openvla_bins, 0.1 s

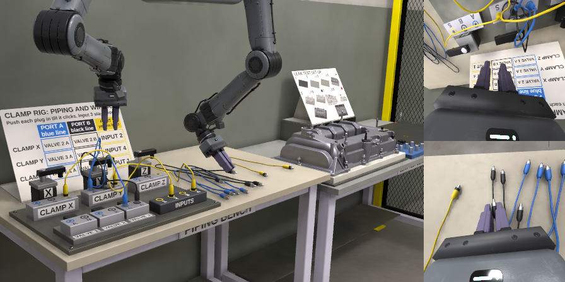R 62 95 1792, 58 78 -21, -53 18 -83, 12. L -320 -49 1567, -9 90 42, -95 5 -31, 21. Base. Camera 537, 2 -97 -22

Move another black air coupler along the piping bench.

127 130 127 128 135 129 1 128 128 128 128 128 128 57 128 128 128
